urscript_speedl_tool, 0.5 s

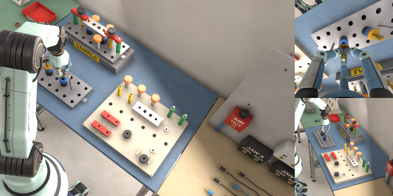R -248 1044 710, -1 100 -1, -4 1 100, 6, tips 0 -11 146, 9 6 146, -9 6 146. Base. Camera 1149, 14 86 50, 99 -16 0

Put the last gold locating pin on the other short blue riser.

speedl(in_tool([0.000, 0.000, 0.003, 0.00, 0.00, 0.00]), a=5)
rq_move(233)
set_thumb([0.000, 0.000, 0.000])
set_index([0.000, 0.000, 0.000])
set_middle([0.000, 0.000, 0.000])
set_base([0.000, 0.000, 0.000])
